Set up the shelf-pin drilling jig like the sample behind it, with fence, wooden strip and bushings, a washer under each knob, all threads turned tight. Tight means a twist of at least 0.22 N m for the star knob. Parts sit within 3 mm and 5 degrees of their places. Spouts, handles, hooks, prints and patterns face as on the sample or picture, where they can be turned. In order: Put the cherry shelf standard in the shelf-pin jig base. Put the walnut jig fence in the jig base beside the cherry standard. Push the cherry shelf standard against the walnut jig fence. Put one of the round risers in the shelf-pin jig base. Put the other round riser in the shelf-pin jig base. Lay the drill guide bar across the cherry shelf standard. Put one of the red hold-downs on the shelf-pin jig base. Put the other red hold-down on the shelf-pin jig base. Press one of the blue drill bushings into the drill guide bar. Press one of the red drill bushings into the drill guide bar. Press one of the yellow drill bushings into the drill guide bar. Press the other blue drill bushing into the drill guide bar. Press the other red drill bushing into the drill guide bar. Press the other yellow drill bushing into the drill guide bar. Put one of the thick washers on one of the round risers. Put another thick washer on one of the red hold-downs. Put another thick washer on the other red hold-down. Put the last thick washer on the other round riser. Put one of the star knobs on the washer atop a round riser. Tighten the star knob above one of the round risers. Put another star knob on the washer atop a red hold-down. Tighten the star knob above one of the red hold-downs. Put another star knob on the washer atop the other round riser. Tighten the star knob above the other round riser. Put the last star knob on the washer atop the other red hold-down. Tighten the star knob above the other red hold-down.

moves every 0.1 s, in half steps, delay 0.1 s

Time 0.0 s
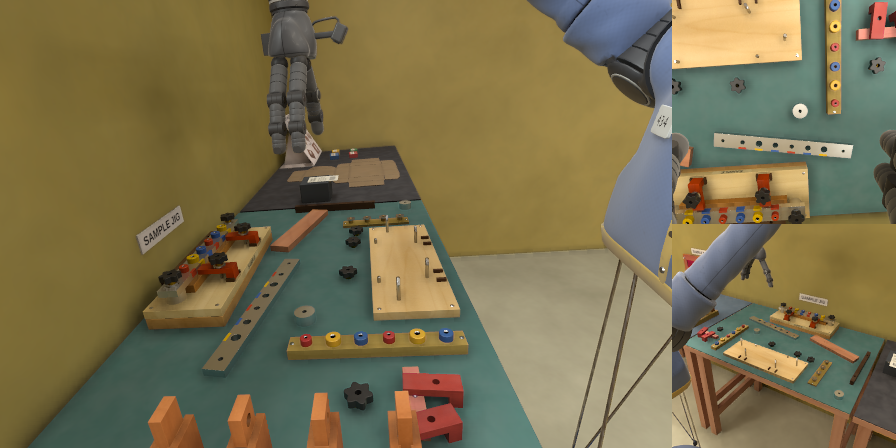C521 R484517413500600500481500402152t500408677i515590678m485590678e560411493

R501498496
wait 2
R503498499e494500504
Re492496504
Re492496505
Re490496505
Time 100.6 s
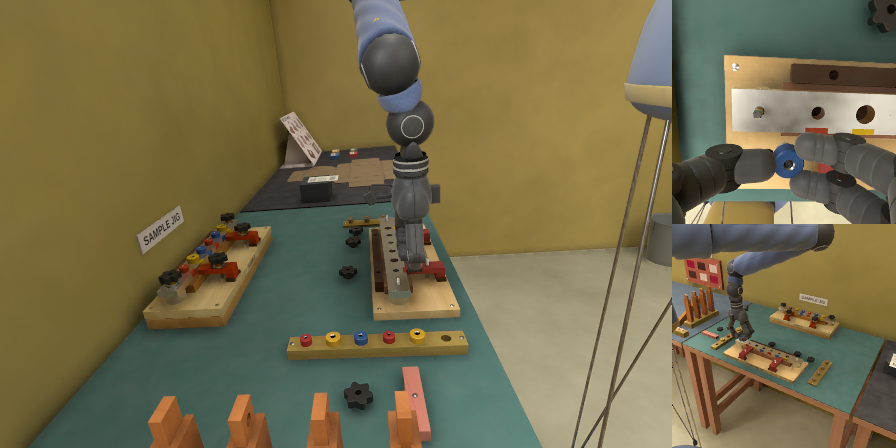C521 R527583418500600505508495600011t500483657i515517660m485515660e530446511

R485498595503498499500
R486504591
R489510572
R492514546503500499500
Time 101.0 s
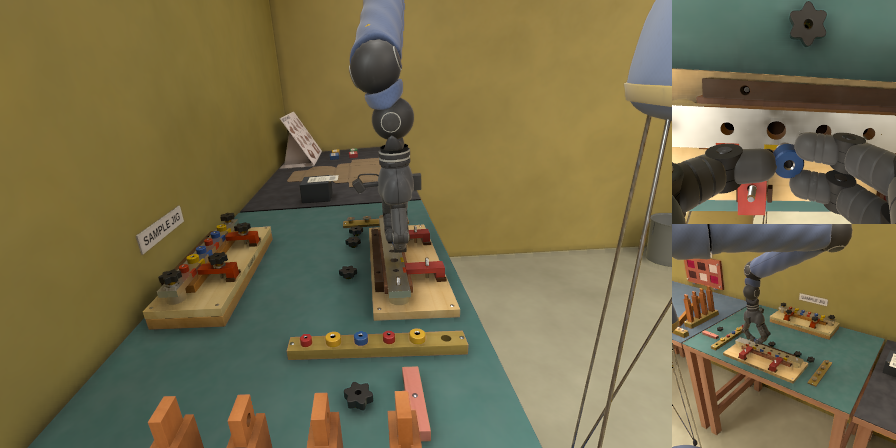C521 R524584437501600506507494600011t500483657i515517660m485515660e540444523

R497510520
R501502504
hold
hold
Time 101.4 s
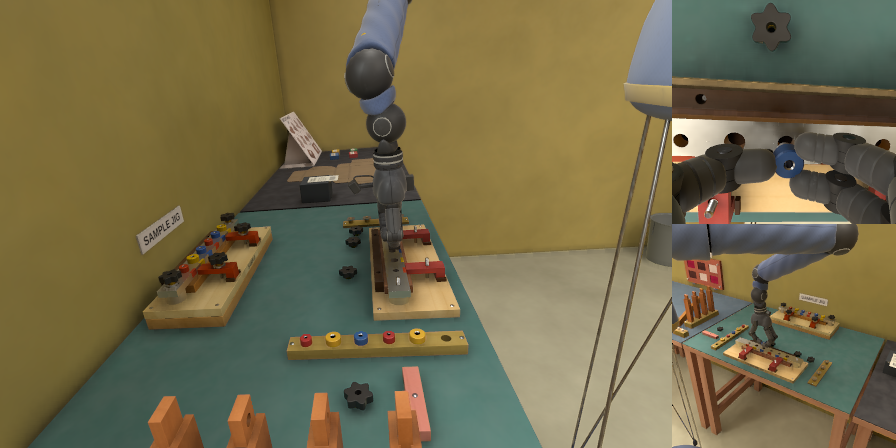C521 R523586444502600507507493600011t500483657i515517660m485515660e544445527

R501498498
R501502498502498501500
R499504497
R499506497503500499500
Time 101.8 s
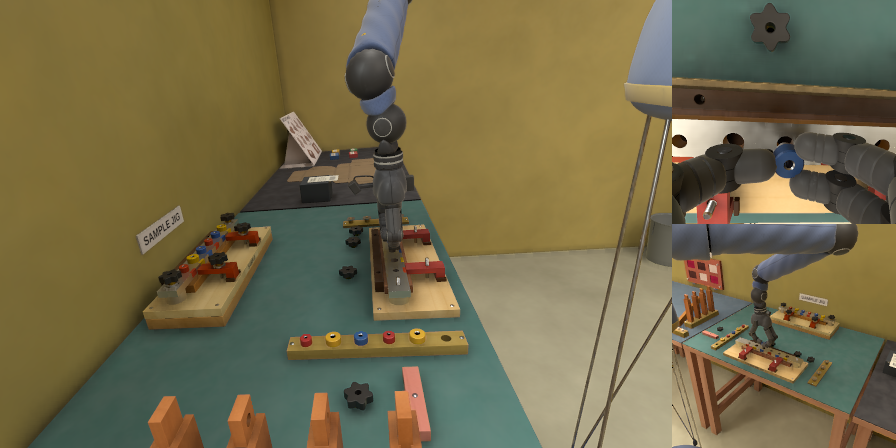C521 R523587444501600507506493600011t500483657i515517660m485515660e543445527

R499506497503500499500
R501506498e497502497
R501506498e498502495
R501506496
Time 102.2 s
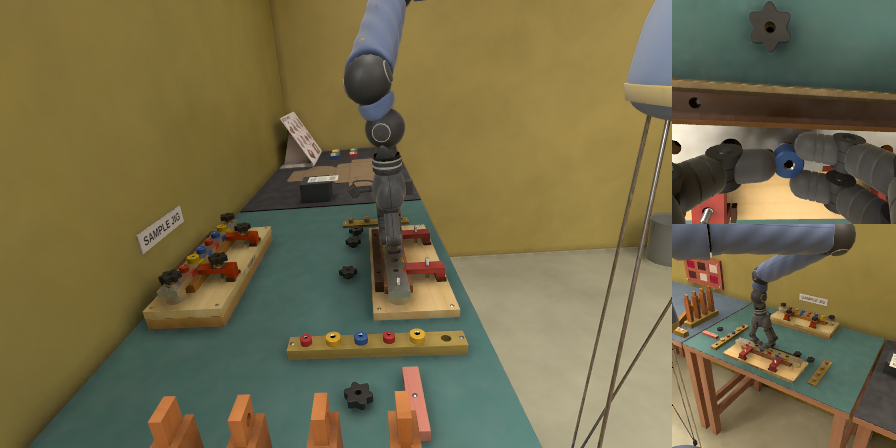C521 R522589444502600509506491599011t500483657i515517660m485515660e541446525

R501508496
R503512497t500507498i500489495m500491495
R503512499
hold
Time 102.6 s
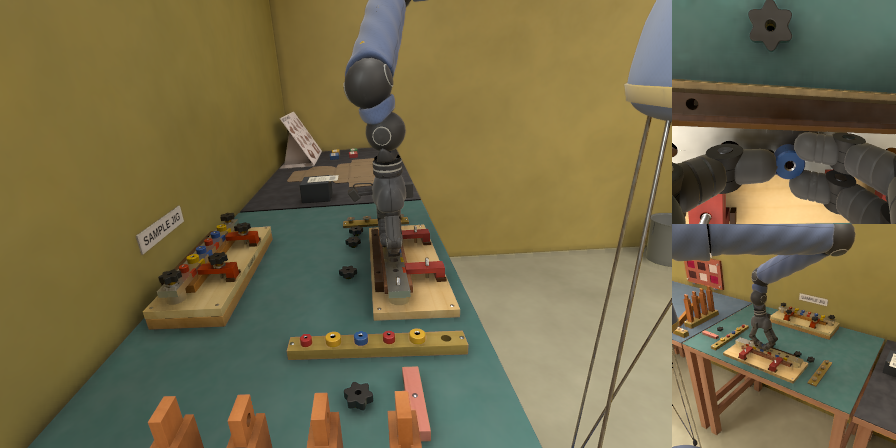C521 R522590444502600508506491599010t500484657i515517659m485515659e541447525

hold
hold
Rt500505498i500494497m500495497
R503498499t500501499i500498499m500499499
Rt500499500i500501500m500501500
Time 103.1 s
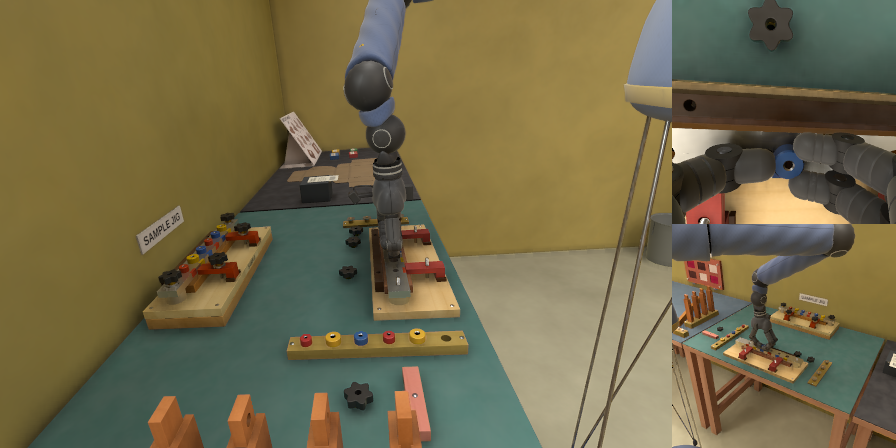C521 R522591444502600508506492599010t500483657i515516659m485515659e541447525

Rt500498500i500502500m500503500
Rt500497500i500504500m500504500
R501494498t500497500
R501478496t500497500i500503500
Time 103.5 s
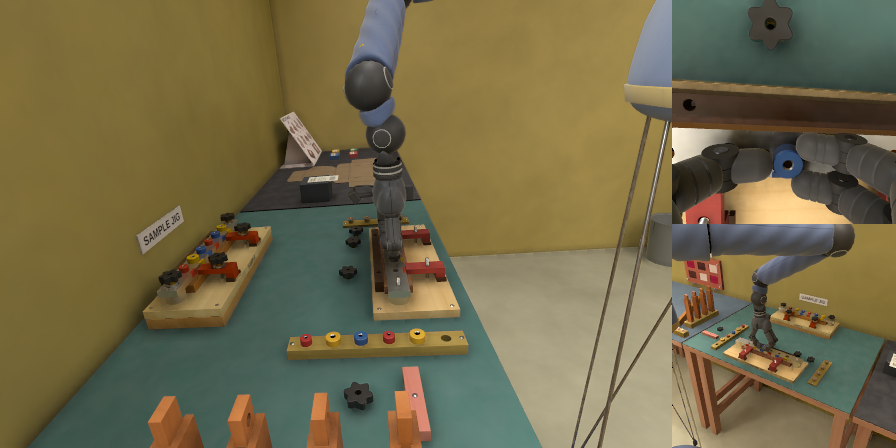C521 R522591444502600508506491599015t500480657i515518660m485517659e541447525

R501464498t500499500m500502500
R502470511501500503500m500502500
R505486527501500504500t500499501
R504500529
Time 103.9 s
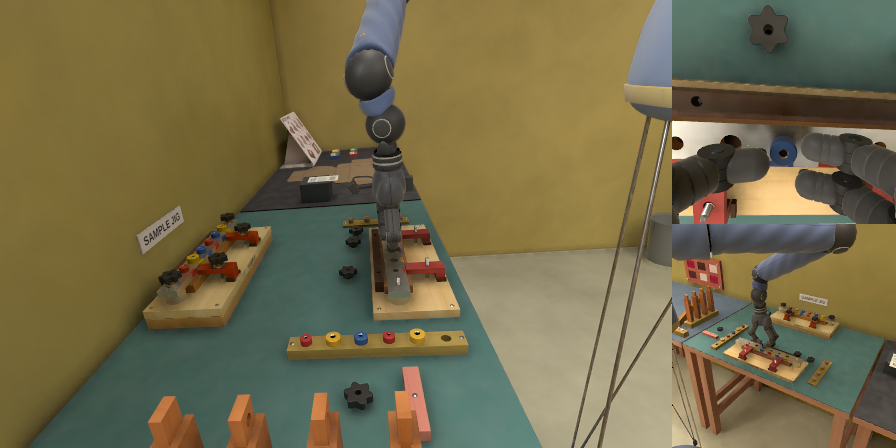C521 R522586445501600509506491599020t500478657i515521660m485520659e543444526

R503510522m500501501
R501516509502500501500
R500516500
R501512498
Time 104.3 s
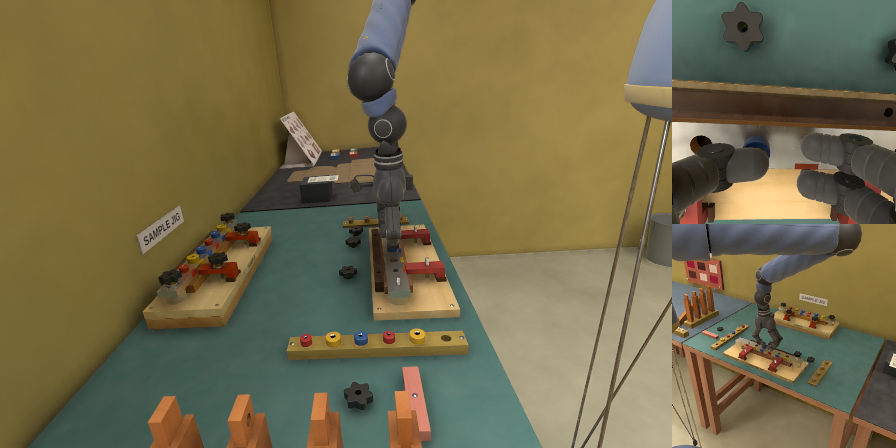C521 R523588450500600509506491599021t500477658i515521660m485521660e546445530

Rt500498502
hold
Rt500497504
R503502499t500500504i500498501m500498500
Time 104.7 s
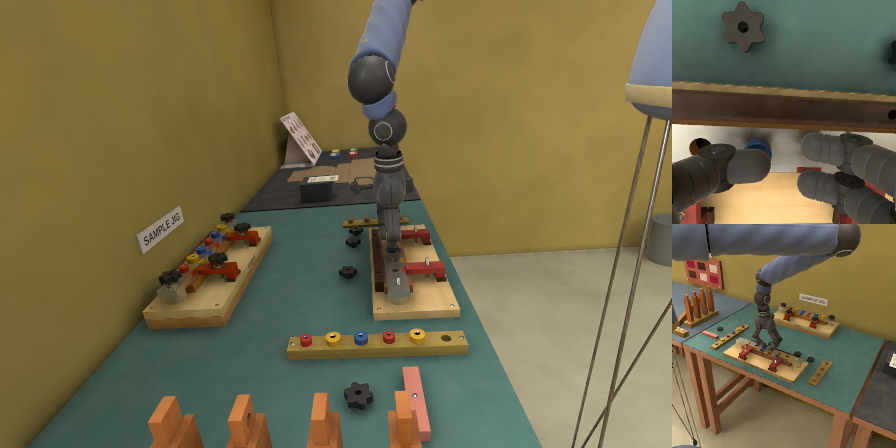C521 R522589450499600509506491599020t500479656i515521660m485521660e547445530

R503486497t500500502i500498500m500497499
R502470488500500500500t500504499i500495498m500494497e496482501
R494468451500504500500t500510495i500491496m500491496e472484473
R487474412498508499500t500500501i500500501m500501501e448496443
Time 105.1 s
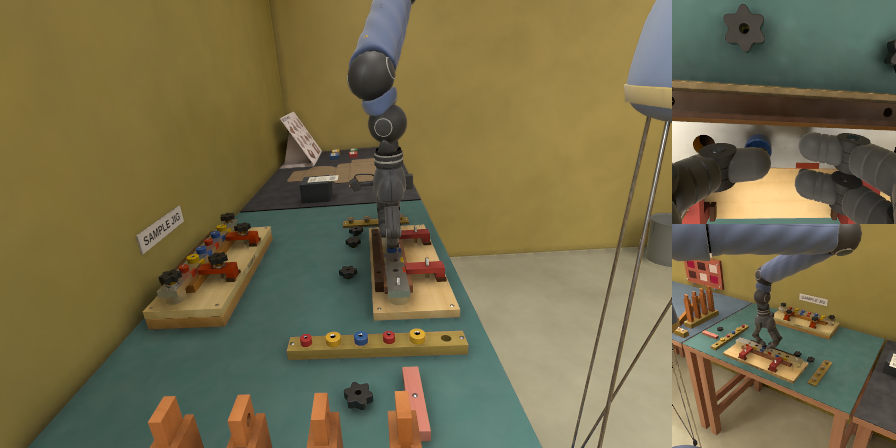C521 R522585448499600508506492599015t500480657i515518659m485517659e544442528

R484486390498508499500e435506426
R485494388498510499500
R484500390499510502500m500502501
R483500389497510501500t500499500i500501500
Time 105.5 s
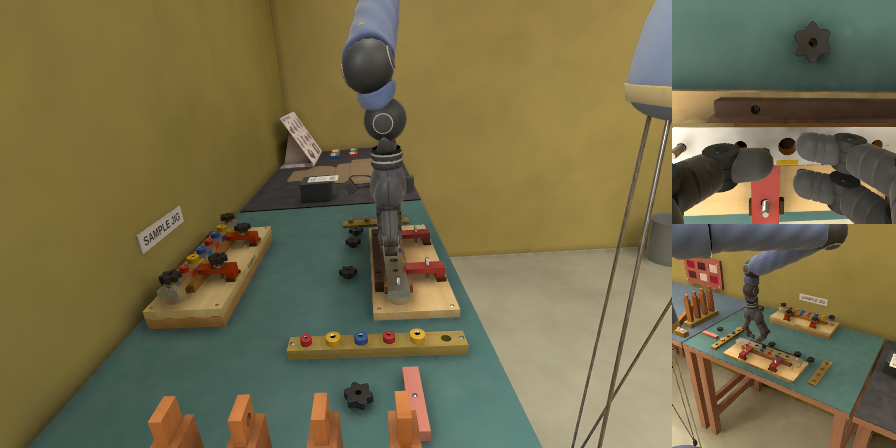C521 R519583429500600507512493599016t500480659i515518660m485519660e533444515

R486506391497510501500
R484508390497510501500e453522413
R484512390497508501500
R484516390497508501500
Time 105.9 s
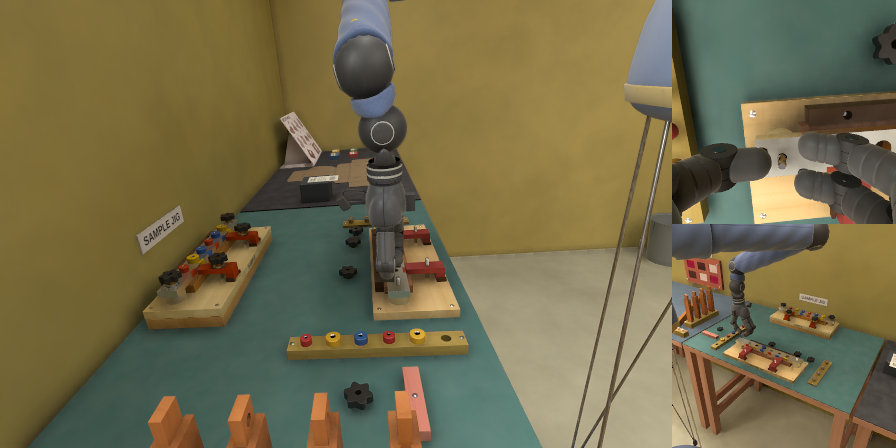C521 R516584405500600506520494598018t500479659i515519660m485519660e521449495

R486522397497510501500
R487528406497508501500
R491532431497506501500
R497528463
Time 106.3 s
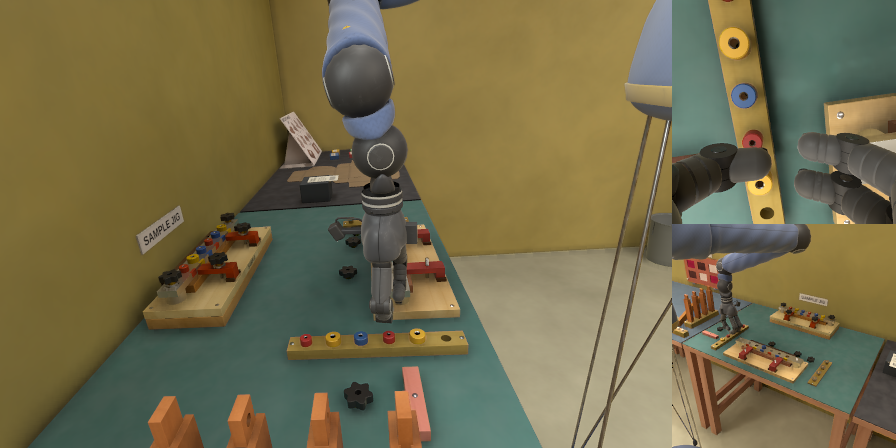C521 R512589383501600504526496596018t500479659i515519660m485519660e514456475

R499516485
hold
hold
R503498499
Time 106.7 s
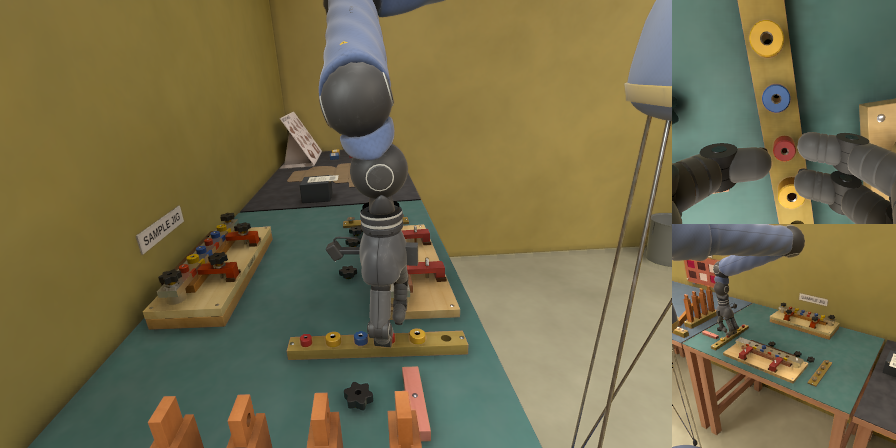C521 R511594378500600504527496596018t500479659i515519660m485519660e513460471

R501500498
R501512496499502502500
R502524494
R501526496e501516496
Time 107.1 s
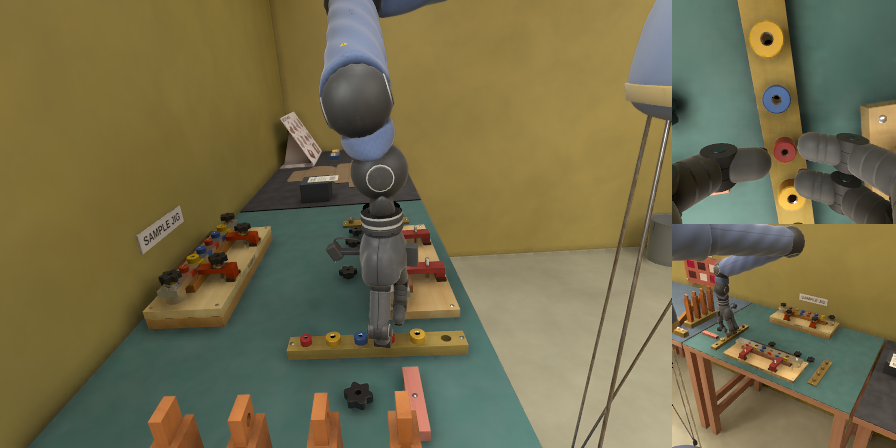C521 R511595377500600503528497596018t500479659i515519660m485519660e513461471

R501518498t500505500i500495500m500496500
R501510498500500500500m500495500
R501504498t500505500i500495500m500495500
R501500498t500504500i500495500m500495500
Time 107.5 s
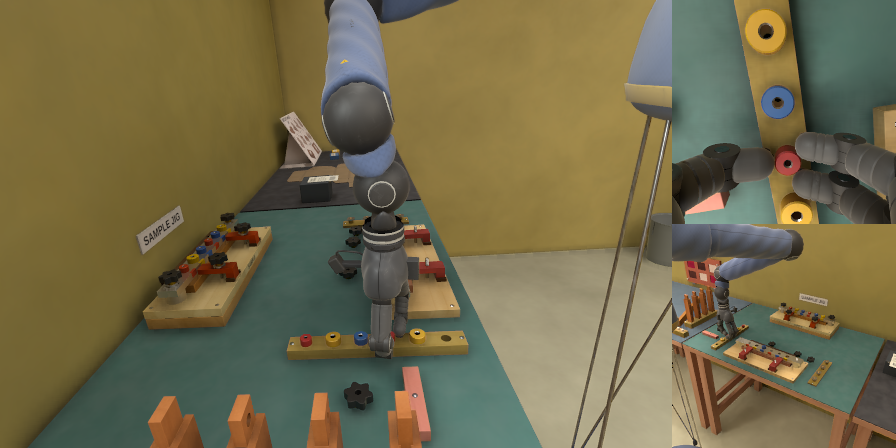C521 R511600377500600503528497596012t500482659i515516660m485517660e514464470

Rt500501499i500498499m500499499
Rt500505496i500495497m500496497
Rt500509494i500492495m500493495
R503498499t500510494i500492495m500492495
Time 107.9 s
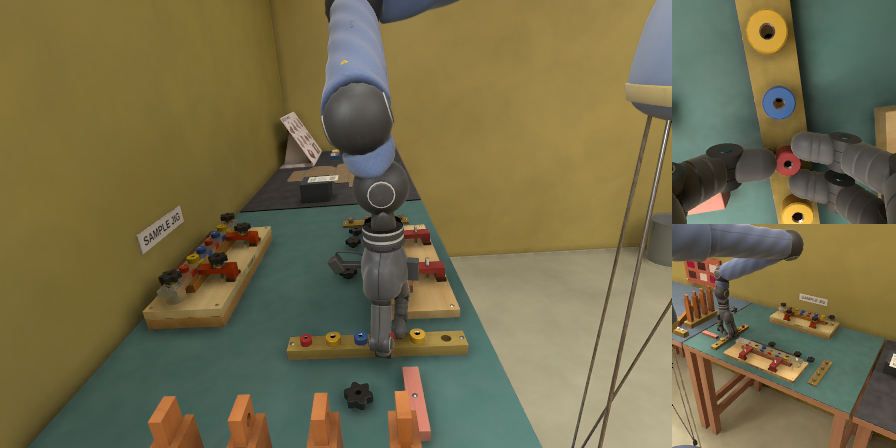C521 R511600377500600503528497596009t500483658i515514660m485514660e514464470

R503486499t500510495i500491495m500492496
R503474499499500502500i500491496
R503462503
R504454512500502500500
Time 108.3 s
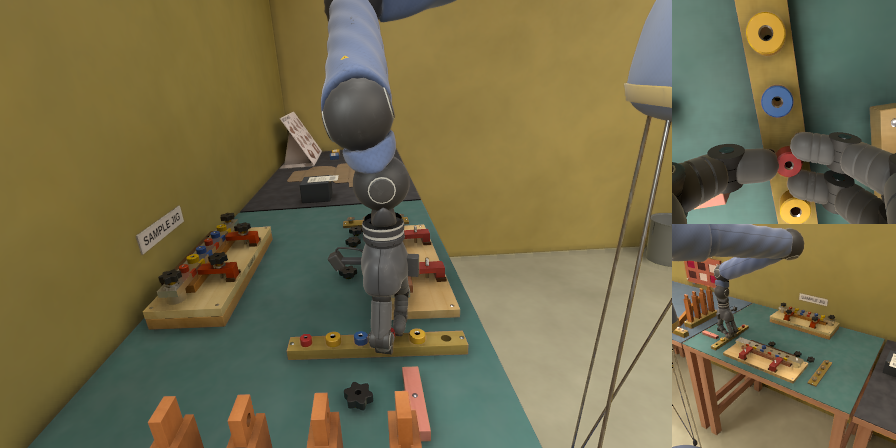C521 R511597377499600503528498596007t500485657i515514660m485514659e514462471

R510446538501506498500
R517444566501508498500
R521450584501510498500
R524460594503512497500e533462586
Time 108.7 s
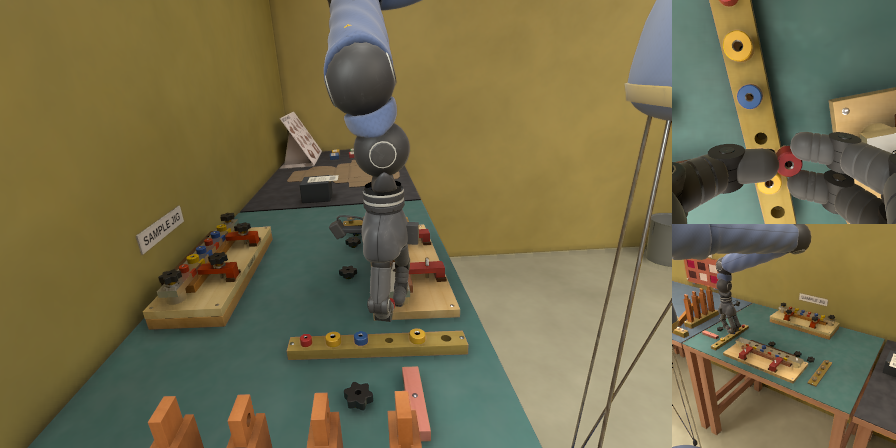C521 R514585388499600503532498595007t500485657i515514660m485514659e518453486

R525470596503512497500
R525482596503512497500
R523500595503512497500
R520516586501510496500
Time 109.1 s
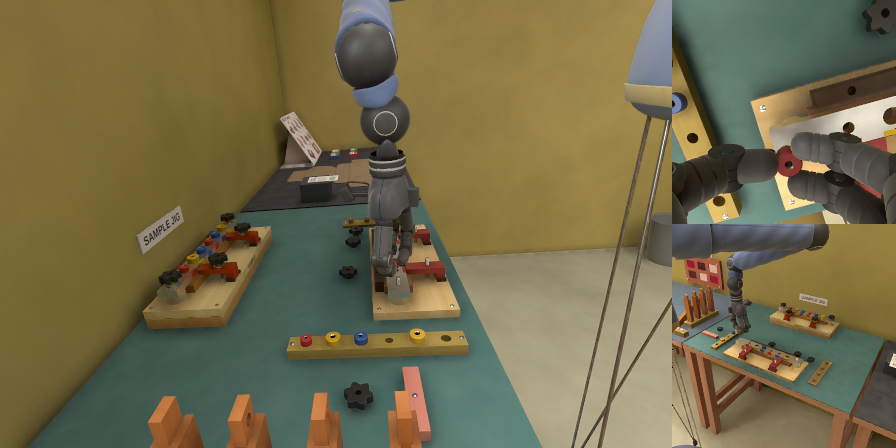C521 R518580407501600504540496592007t500485657i515514660m485514659e524448500

R513526558501508496500
R508528526503504499500e514516520
R502518505i500490494e501506503
hold
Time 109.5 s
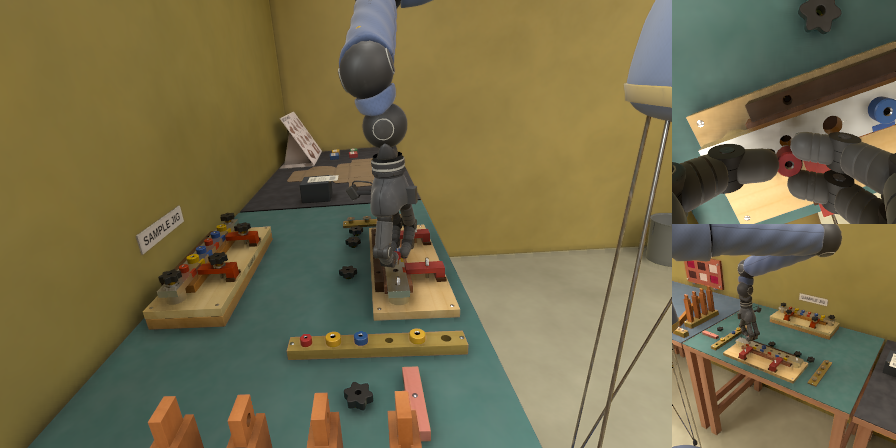C521 R521585421503600504545495589007t500485657i515514660m485514659e531451511

R501498496
hold
hold
R501500498
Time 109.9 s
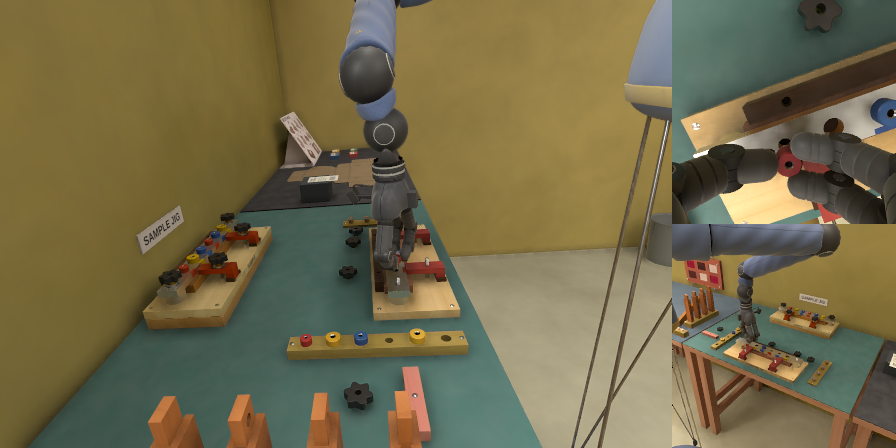C521 R521587421503600505545494589007t500485657i515514660m485514659e531451511

R501504498502500501500
R501506498504500501500
R501506498
R501506496
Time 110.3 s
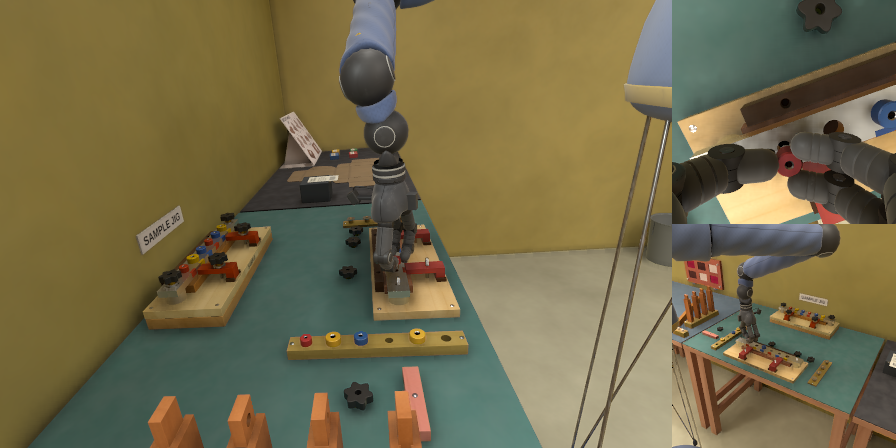C521 R521588421503600506545493589007t500485657i515514660m485514659e530452510

R501506498
R503508499
R503508499
R503508497
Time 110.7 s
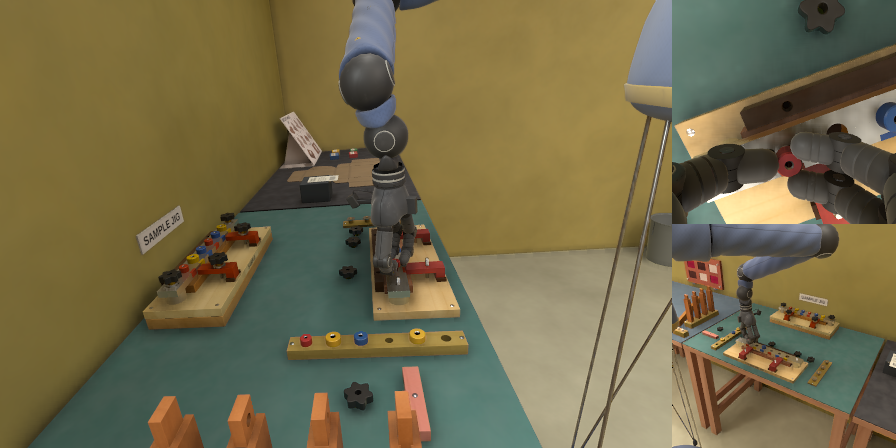C521 R521590421503600506545493589007t500485657i515514660m485514659e530453509

R503508499
R503506499
hold
hold
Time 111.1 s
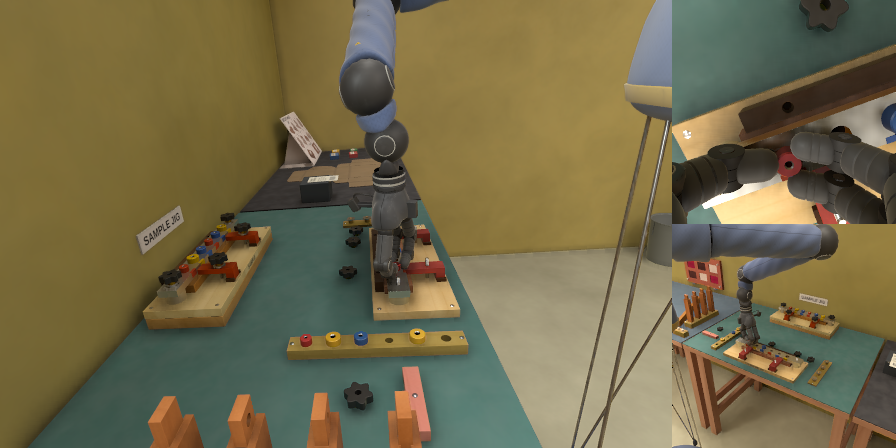C521 R520591421503600506545493589007t500485657i515514660m485514659e530454509

hold
Rt500504498i500495497m500496498
R503496499t500501500i500499500m500499500
Rt500498500i500501500m500502500
Rt500497500i500503500m500503500
R501498498t500496500i500504500m500504500
R501494498m500504500
R501478496i500503500
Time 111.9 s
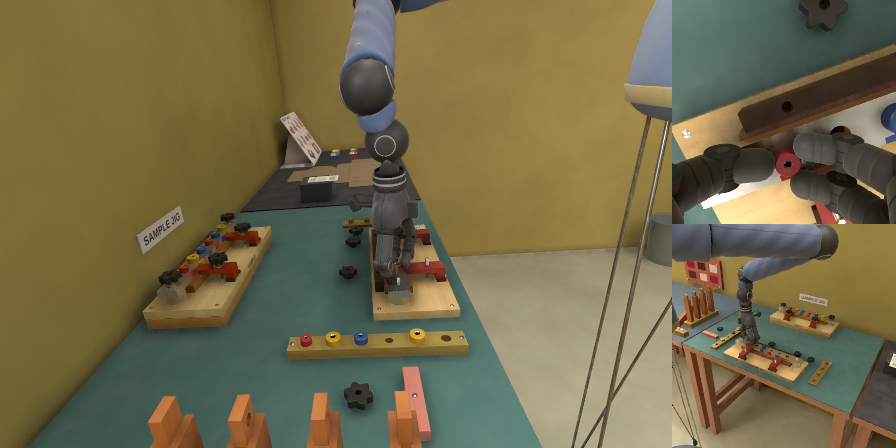C521 R521591421503600506545493589013t500481658i515517660m485516659e530454509

R501464498
R507470509503500499500
R513488522503500497500t500499501
R513502524
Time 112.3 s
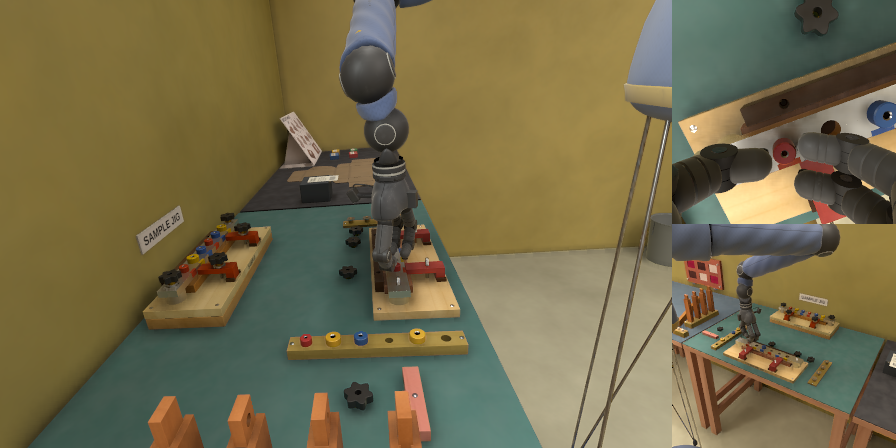C521 R521586422503600507545493589017t500480658i515519660m485519660e531451510

R511508517
R508514507
R504516501
R501510498502500501500
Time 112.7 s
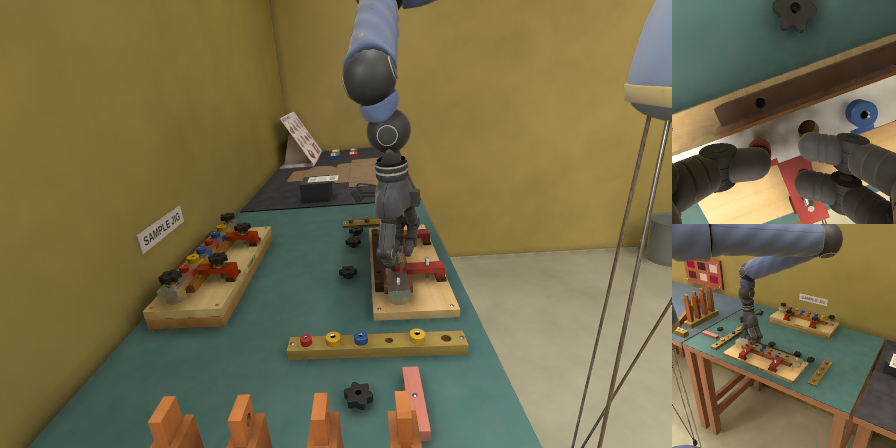C521 R523588426504600507545492589018t500479658i515520660m485519660e533452513

R503506499
hold
Rt500498503
R503502499t500494503i500504500m500504501
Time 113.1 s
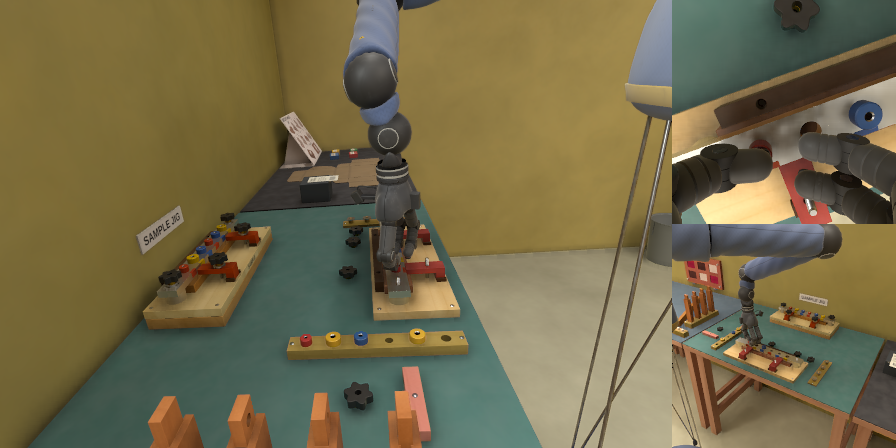C521 R523588426503600508545492589017t500480657i515520660m485519660e533452513

R503488497t500493504
R502474490500504500500t500493503i500503500e497482497
R500472460499516502500t500497501
R500480430499528502500t500501499m500501500
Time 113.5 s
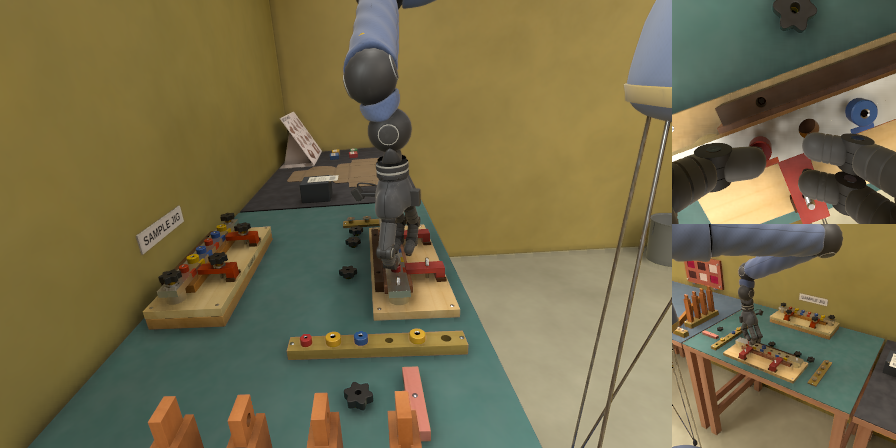C521 R523585425503600507547492588027t500474660i515523660m485523660e531450511

R502492413499534502500
R500498413497536501500
R500502413497536501500e470524442
R500504413497536501500e470524436
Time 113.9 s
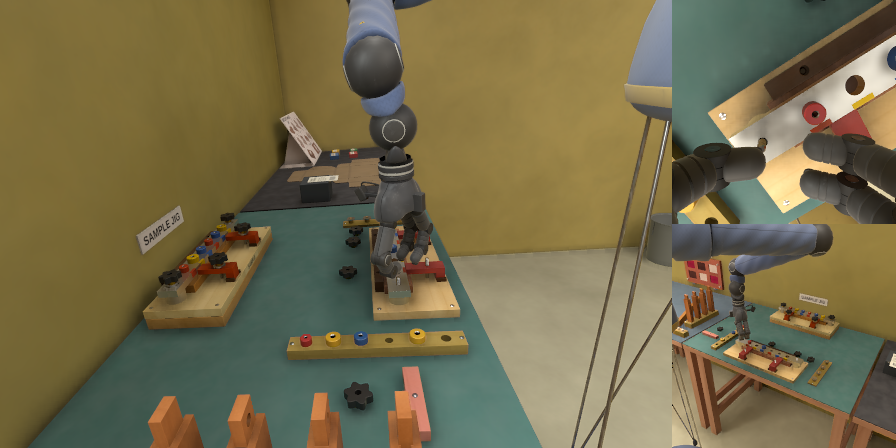C521 R523584406504600505568494573026t500475659i515523660m485523660e523454498

R500508413497536503500
R500514413499536504500
R501522415499534504500
R501528422499530502500
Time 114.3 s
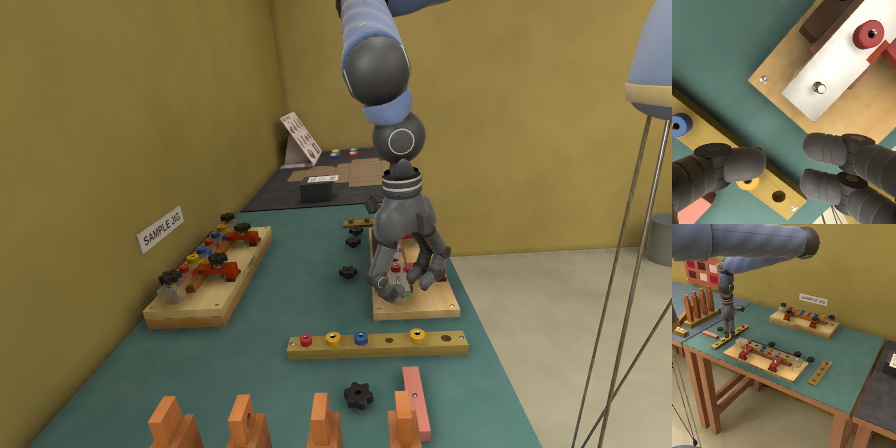C521 R522586390503600503584496554026t500475659i515523660m485523660e519460486

R501532443497522501500
R501530468497512501500
R502518488
R501504496499502502500
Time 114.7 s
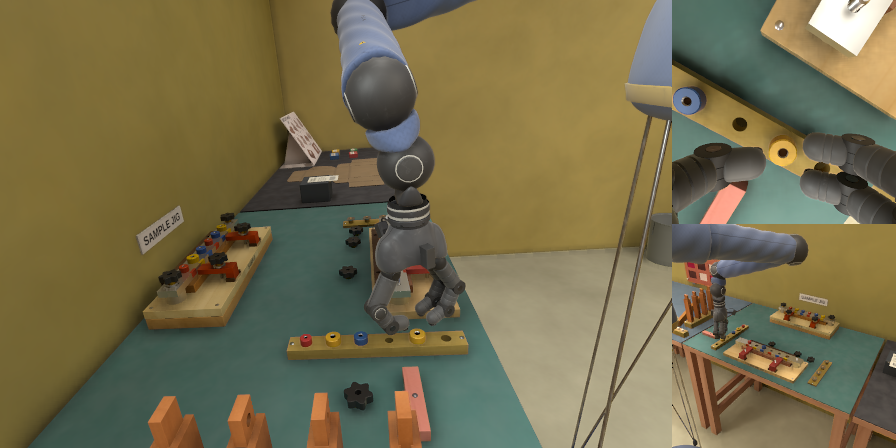C521 R522593378503600501592497539026t500475659i515523660m485523660e516468476

hold
hold
R502512494500498500500
R502524494
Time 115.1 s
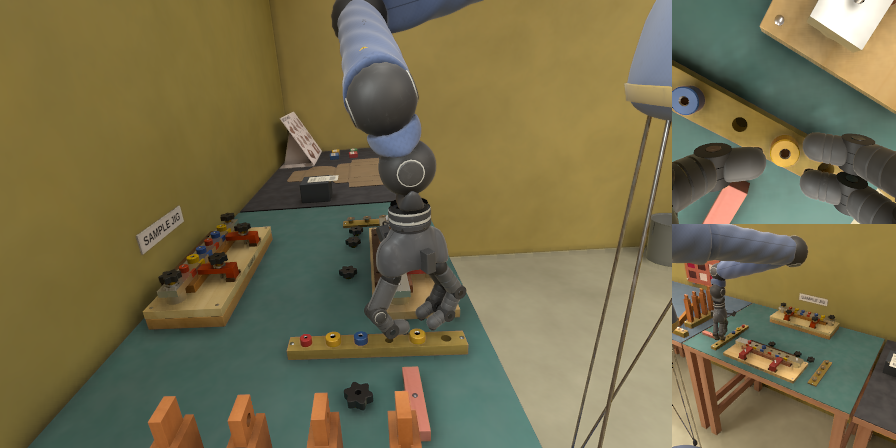C521 R522594377502600501592497539026t500475659i515523660m485523660e516469476

R501524496
R501516498t500505500i500495500m500495500
R501510498
Rt500505500i500495500m500495500
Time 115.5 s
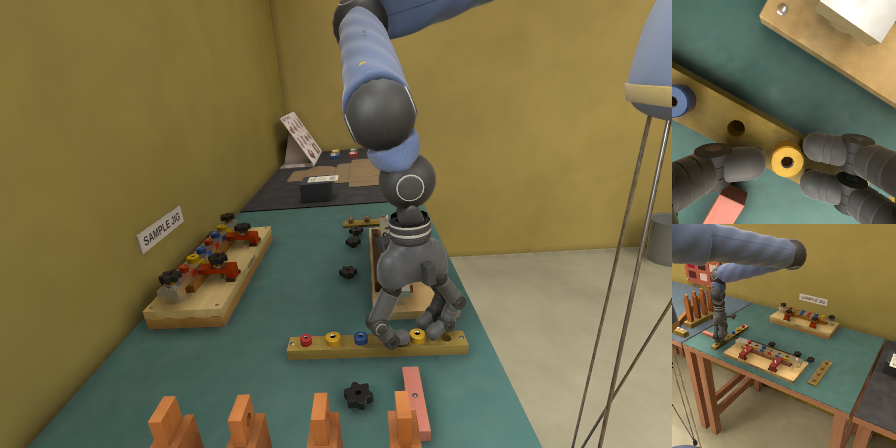C521 R522599377503600501592497539024t500476659i515522660m485523660e517472475

Rt500503500i500495500m500494500
Rt500502498i500497498m500497498
Rt500506496i500495497m500494497
Rt500510493i500493495m500492494
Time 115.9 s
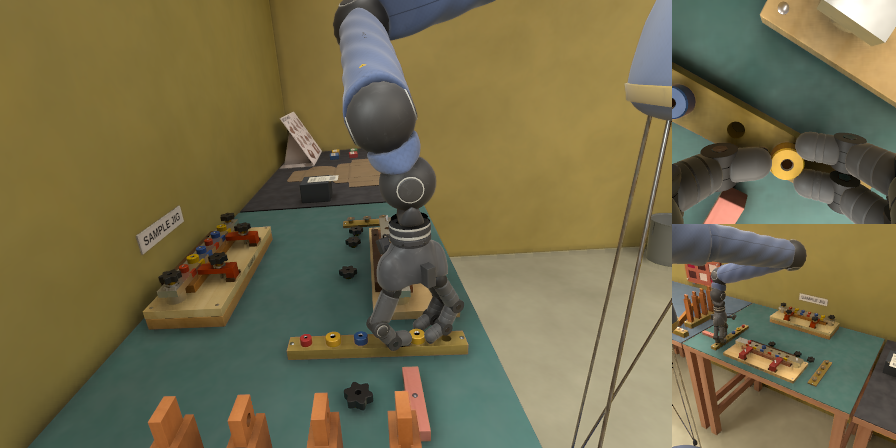C521 R522599377502600501592497539016t500479659i515518661m485518661e517472475

Rt500508496i500494497m500493496
R501488496t500508496i500493497m500491496e496488499
R501474498t500508497
R501462503i500492497
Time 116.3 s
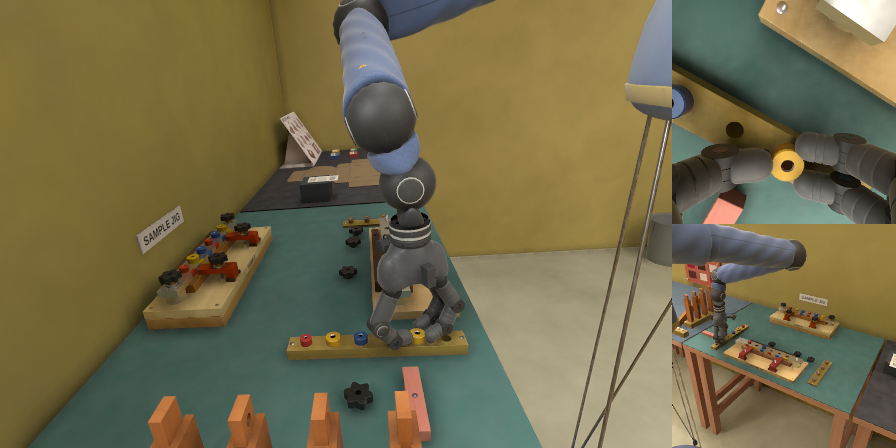C521 R522599377503600501592497539015t500480657i515517660m485518660e517472475

R502454511t500509496i500491496m500490495
R502446535
R499440561501502498500e516446567
R500448583e518416574
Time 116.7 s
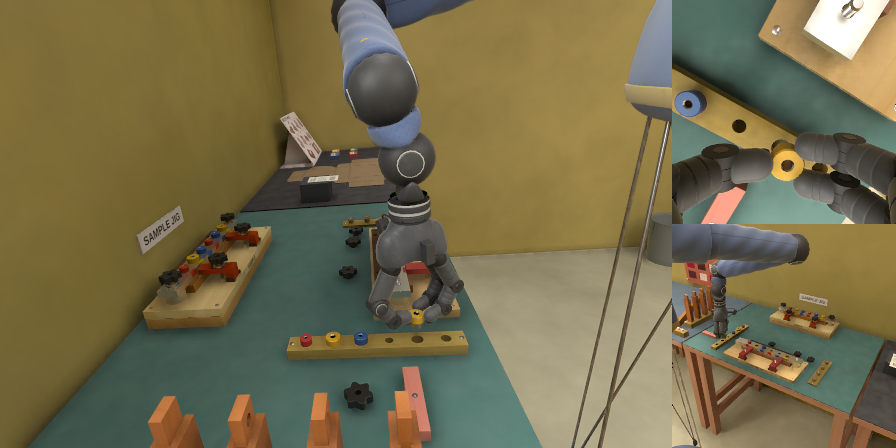C521 R522588383502600501592498539015t500481658i515517660m485518660e518461484

R500460594501504498500e527422584
R499472597499504496500e541454592
R500482600499504496500e551472599
R499490604501504498500
